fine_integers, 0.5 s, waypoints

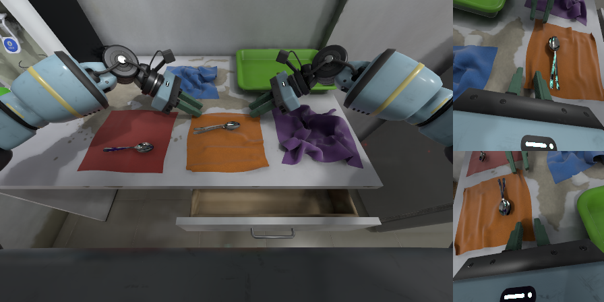R 607 -85 148, -1 77 -64, 100 0 -1, 24. L 609 87 149, 1 -76 -65, -100 -1 0, 24. Base. Head 0 57. Camera 234 0 496, 54 0 -84, 0 -100 0
60674,-8467,14802,-17028,-16943,-7811,2445,60897,8744,14875,17130,-17042,7948,2379,0,0,0,-19,10011

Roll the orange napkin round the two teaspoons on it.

60727,-8474,13798,-16962,-17029,-7844,2445,60902,8758,13811,17120,-17051,7939,2379,-15,21,0,-41,9991
